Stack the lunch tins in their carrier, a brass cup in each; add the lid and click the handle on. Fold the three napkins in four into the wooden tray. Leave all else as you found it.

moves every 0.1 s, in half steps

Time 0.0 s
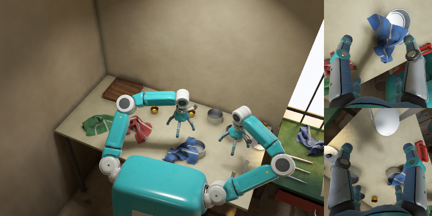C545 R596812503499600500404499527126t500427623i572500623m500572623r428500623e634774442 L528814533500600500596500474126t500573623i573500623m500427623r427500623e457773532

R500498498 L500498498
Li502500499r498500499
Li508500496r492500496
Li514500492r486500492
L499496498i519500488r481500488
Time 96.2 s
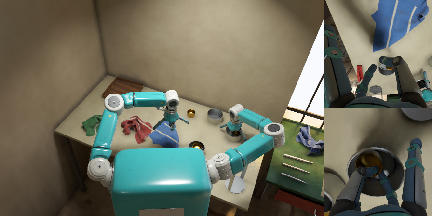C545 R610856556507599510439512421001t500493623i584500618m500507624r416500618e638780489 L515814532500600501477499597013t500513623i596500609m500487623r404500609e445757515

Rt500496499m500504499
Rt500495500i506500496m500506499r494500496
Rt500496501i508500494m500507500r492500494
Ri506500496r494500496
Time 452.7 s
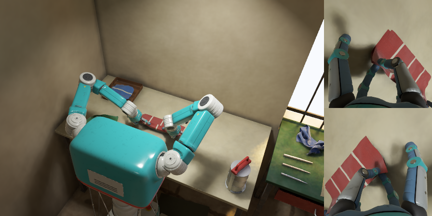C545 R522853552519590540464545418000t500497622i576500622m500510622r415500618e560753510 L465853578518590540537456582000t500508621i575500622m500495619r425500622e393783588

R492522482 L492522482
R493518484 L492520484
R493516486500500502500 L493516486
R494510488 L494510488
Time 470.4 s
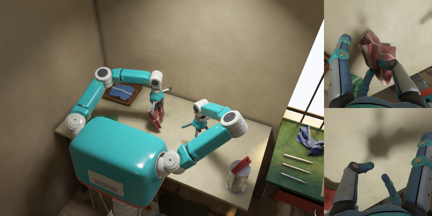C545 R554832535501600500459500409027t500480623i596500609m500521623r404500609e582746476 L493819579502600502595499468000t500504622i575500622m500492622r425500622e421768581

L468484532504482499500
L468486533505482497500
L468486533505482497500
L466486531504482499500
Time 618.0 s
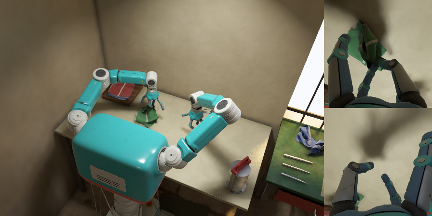C545 R550832551500600499430499429027t500479623i597500608m500520623r404500609e577744493 L486836597500600500544500590000t500505622i576500621m500493622r425500622e415777590

L499498498
hold
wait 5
L494496501
L487494501
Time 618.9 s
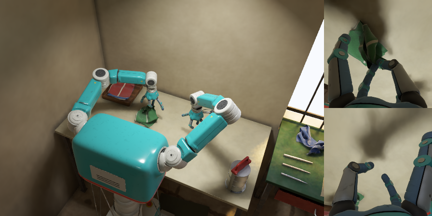C545 R550832551500600499430499429027t500479623i597500608m500520623r404500609e577744493 L485836597500600500544500590000t500505622i576500621m500493622r425500622e414777590

L481492504
L474490504
L470488505
L470488505
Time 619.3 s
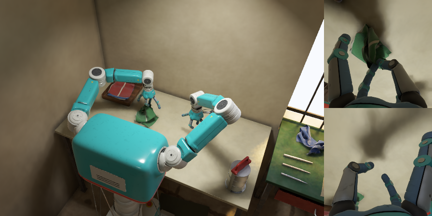C545 R550832551500600499430499429027t500479623i597500608m500520623r404500609e577744493 L480835599500600500544500590000t500505622i576500621m500493622r425500622e409776591

L470488505
L470488505502500500500
L470488505
L470488505
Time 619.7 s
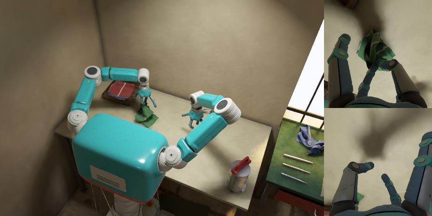C545 R550832551500600499430499429027t500479623i597500608m500520623r404500609e577744493 L473833600500600500544500590000t500505622i576500621m500493622r425500622e403775592

L470490505
L470490505
L468492507
L468494507
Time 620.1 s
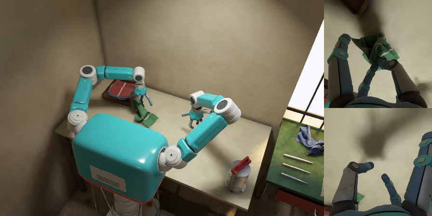C545 R550832551500600499430499429027t500479623i597500608m500520623r404500609e577744493 L467832602500600500544500590000t500505622i576500621m500493622r425500622e396774592

L468498505500498500500
L470502505500496500500
L470506505500496500500
L470508505500496500500
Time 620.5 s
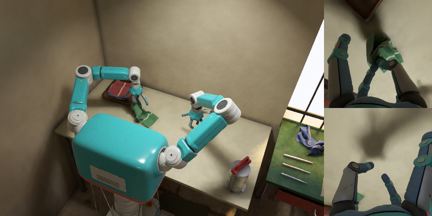C545 R550832551500600499430499429027t500479623i597500608m500520623r404500609e577744493 L460833603500600500542500591000t500505622i576500621m500493622r425500622e390774592

L470508505500496500500
L470508505500496500500
L470508505500496500500
L470508505500496500500
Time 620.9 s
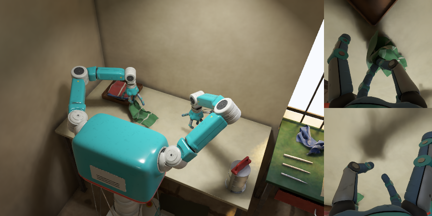C545 R550832551500600499430499429027t500479623i597500608m500520623r404500609e577744493 L454835605500600500539500592000t500505622i576500621m500493622r425500622e384775592

L470508505500496500500
L470508505502496500500
L470508505502496500500
L470506505500496500500
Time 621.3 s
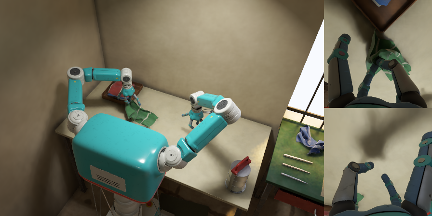C545 R550832551500600499430499429027t500479623i597500608m500520623r404500609e577744493 L447838607500600501536499593000t500504622i576500621m500493622r425500622e378776591

L472506504
L477506503500498500500
L483504502500498500500
L489500502500498500500
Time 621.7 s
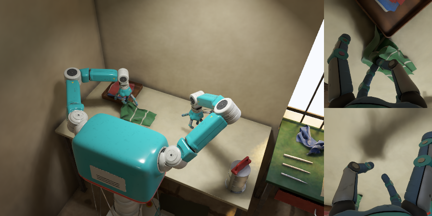C545 R550832551500600499430499429027t500479623i597500608m500520623r404500609e577744493 L443839608500600500534500594000t500504622i576500621m500493622r425500622e373777590

L494498501
L498498500
hold
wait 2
R491498504500498500500
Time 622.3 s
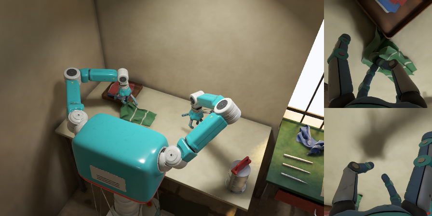C545 R550832551500600499430499429027t500479623i597500608m500520623r404500609e577744493 L442839608500600500534500594000t500504622i576500621m500493622r425500622e373777590

R481500512500496500500
R473500520500496500500
R467502525500494500500
R461502528500492500500
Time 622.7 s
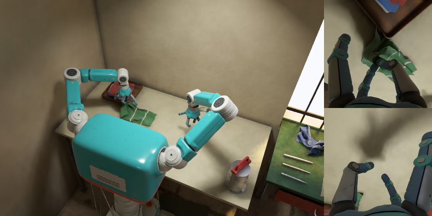C545 R545833556500600499432499426027t500479623i597500608m500520623r404500609e573744499 L442839608500600500534500594000t500504622i576500621m500493622r425500622e373777590

R458502531502492500500
R458502531502492500500
R458502531500492500500
R458502531500492500500
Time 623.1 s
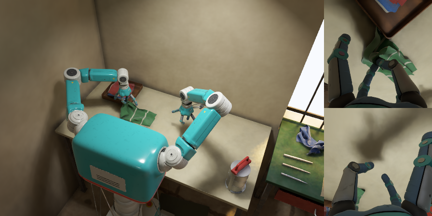C545 R535834563500600499437499422027t500479623i597500608m500520623r404500609e568746507 L442839608500600500534500594000t500504622i576500621m500493622r425500622e373777590

R458502531502492500500
R458502531502492500500
R458502531500492500500
R458502531500492500500
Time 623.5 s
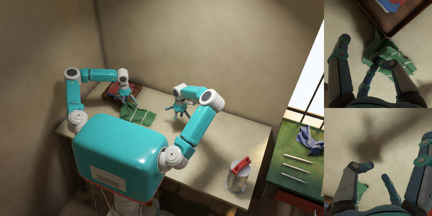C545 R526835570500600499442499419027t500479623i597500608m500520623r404500609e561749515 L442839608500600500534500594000t500504622i576500621m500493622r425500622e373777590

R458502531500492498500
R458502531502492499500e460510532
R458502531502492500500e463512528
R458504529500492500500e463518528
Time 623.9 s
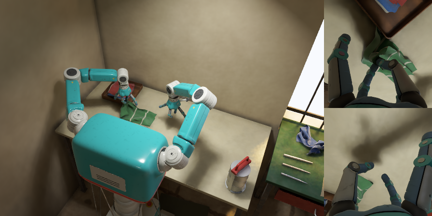C545 R517836578500600500447500415027t500479623i597500608m500520623r404500609e553752522 L442839608500600500534500594000t500504622i576500621m500493622r425500622e373776590

R458508529500492500500e463522528
R458508529500492500500
R458510529502490500500
R459512527502490500500
